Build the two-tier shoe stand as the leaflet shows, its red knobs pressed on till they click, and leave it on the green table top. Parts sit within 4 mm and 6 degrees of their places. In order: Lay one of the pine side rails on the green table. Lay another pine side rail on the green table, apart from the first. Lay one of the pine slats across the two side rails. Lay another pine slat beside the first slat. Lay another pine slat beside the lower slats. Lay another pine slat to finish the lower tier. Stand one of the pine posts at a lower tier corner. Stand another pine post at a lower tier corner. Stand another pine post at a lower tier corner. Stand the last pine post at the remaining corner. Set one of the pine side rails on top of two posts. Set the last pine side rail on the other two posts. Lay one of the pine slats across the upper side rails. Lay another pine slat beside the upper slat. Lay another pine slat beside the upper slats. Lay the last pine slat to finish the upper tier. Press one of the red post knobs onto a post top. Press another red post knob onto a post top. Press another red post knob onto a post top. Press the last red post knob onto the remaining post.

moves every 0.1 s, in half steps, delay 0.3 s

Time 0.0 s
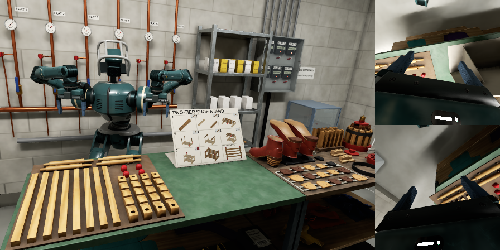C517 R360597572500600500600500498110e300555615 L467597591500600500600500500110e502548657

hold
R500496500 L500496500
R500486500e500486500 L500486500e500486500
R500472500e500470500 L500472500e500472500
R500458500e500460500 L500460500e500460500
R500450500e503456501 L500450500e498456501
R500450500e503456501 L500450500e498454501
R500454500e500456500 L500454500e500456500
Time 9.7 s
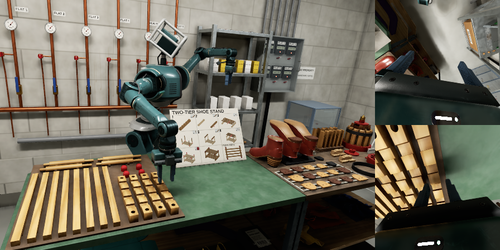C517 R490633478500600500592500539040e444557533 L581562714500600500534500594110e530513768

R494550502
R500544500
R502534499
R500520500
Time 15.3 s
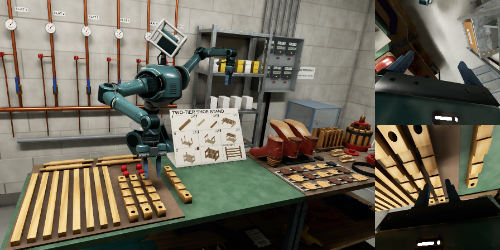C517 R474630477511595472593500538038e416561541 L581562714500600500534500594110e530513768

R485496486495500497500
R492500494
R499500498
hold
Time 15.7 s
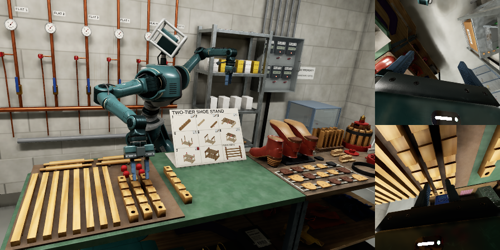C517 R466628470515592463593501538038e410563545 L581562714500600500534500594110e531513768

hold
hold
R500520500
R500538500
R500550500
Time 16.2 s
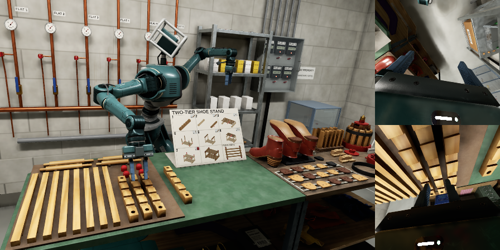C517 R465628469515591462593500538038e409563546 L581562714500600500534500594110e531513768

R500548500
R500540500
R500530500
R500518500
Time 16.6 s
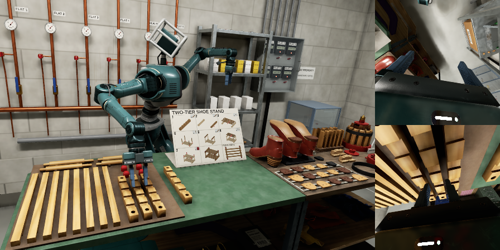C517 R465636469515591462593500538038e411563545 L581562714500600500534500594110e531513768

hold
hold
R498500501500500500462
hold
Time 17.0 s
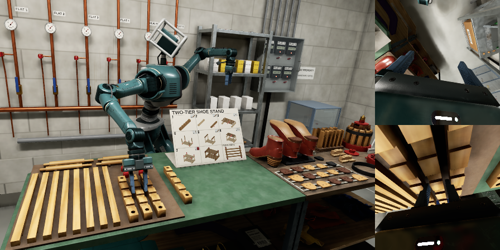C517 R465641469515591462593500538038e413562543 L581562714500600500534500594110e530513768

R500500500
hold
hold
hold
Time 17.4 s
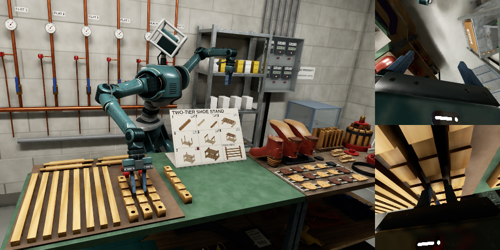C517 R465641469515591462593500538030e413562543 L581562714500600500534500594110e531513768

R500466500e486508509
R505434503e479510513
R526422515
R549432528
R576460540
R594490549
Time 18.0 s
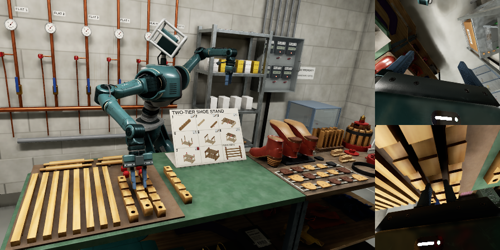C517 R465635469515591462593500538029e411563545 L581562714500600500534500594110e531513768

R604506554
R603510556500500500500
R603508556
R600508555
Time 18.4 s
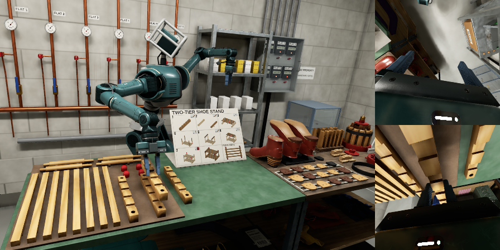C517 R480626477515591462593501538029e414561543 L581562714500600500534500594110e530513768

R602508555
R602508555
R602506555
R602506555e594484486 Le500500500
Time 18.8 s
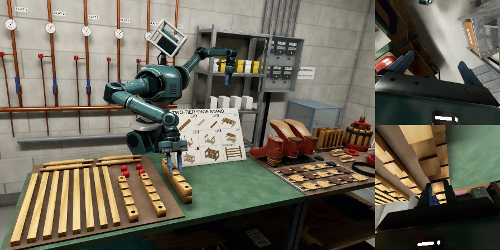C517 R501628488515591461593501537029e426559537 L581562714500600500534500594110e530513768

R600506553
R602504553
R600508555
R602508555
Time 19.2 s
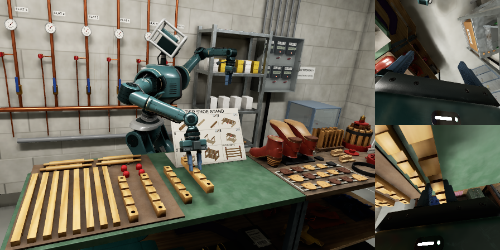C517 R523630500515591462593501537029e444557533 L581562714500600500534500594110e530513768

R602506555
R602506555
R602506555
R600508555
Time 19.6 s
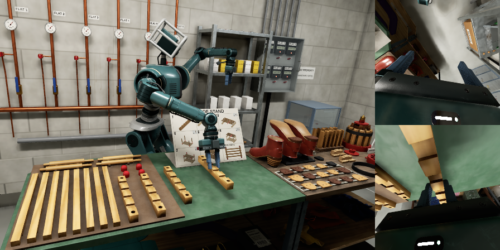C517 R544632511515591462593501537029e465555534 L581562714500600500534500594110e530513768

R600506555
R597508552
R587514545
R569524536
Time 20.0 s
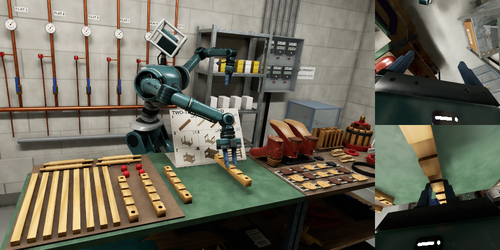C517 R565633522515591462593501537029e487557540 L581562714500600500534500594110e530513768

R541528522
R518530509
R504522501
R503512501
